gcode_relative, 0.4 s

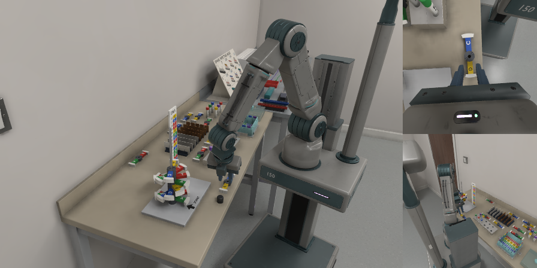R 344 -171 849, -33 -10 -94, -29 96 0, 28. Base. Camera 1112 292 1491, -71 -54 -46, -61 79 2

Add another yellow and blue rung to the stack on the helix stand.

G91 G1 X0.1 Y0.4 Z-29.0
